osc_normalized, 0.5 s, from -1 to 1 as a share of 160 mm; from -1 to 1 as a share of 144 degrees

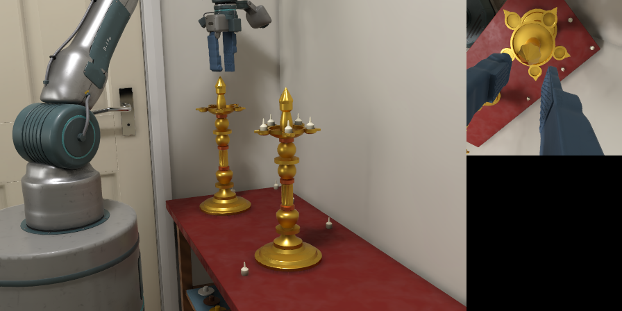R 544 371 417, 2 0 -100, 91 42 2, 38. Base. Camera -44 -1100 520, 36 90 -22, 92 -38 -3

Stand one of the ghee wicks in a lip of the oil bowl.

[0.517, -0.305, -0.418, 0.011, -0.028, 0.181, 0.50, 0.000, 0.000, 0.000]
